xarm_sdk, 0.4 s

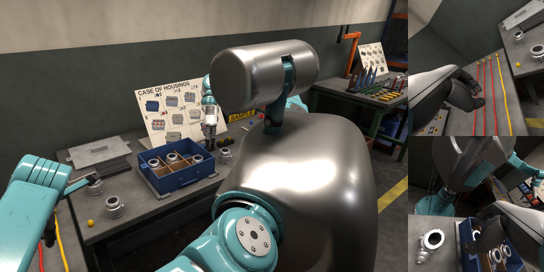R 369 -317 983, 0 1 -100, -34 94 1, 58, tips 15 11 124, 21 83 126, 4 83 125. L 472 299 1033, 0 0 -100, -100 0 0, 15, tips 15 -31 124, 21 -62 125, 4 -62 125. Base. Camera 15 480 1463, 39 -80 -47, -90 -44 0
right.set_servo_cartesian([369.0, -316.7, 983.4, 179.6, 0.1, -160.1])
right.set_gripper_position(511)
right.move_thumb(14.6, 10.7, 124.5)
right.move_index(21.1, 83.3, 125.8)
right.move_middle(3.6, 83.4, 125.4)
left.set_servo_cartesian([471.6, 299.4, 1033.2, -179.8, 0.1, -90.2])
left.set_gripper_position(137)
left.move_thumb(15.3, -31.3, 123.9)
left.move_index(21.2, -61.7, 125.0)
left.move_middle(4.1, -61.8, 124.7)
base.move(0.0, 0.0, 0.0)

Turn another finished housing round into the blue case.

right.set_servo_cartesian([333.4, -369.4, 970.3, 180.1, -0.2, -174.0])
right.set_gripper_position(516)
right.move_thumb(14.8, 10.1, 124.5)
right.move_index(21.0, 83.6, 125.8)
right.move_middle(3.7, 83.7, 125.4)
left.set_servo_cartesian([471.7, 299.5, 1033.1, -179.8, 0.1, -90.2])
left.set_gripper_position(140)
left.move_thumb(15.4, -31.1, 124.0)
left.move_index(21.2, -60.9, 125.0)
left.move_middle(4.1, -61.0, 124.8)
base.move(0.1, 0.0, 0.0)
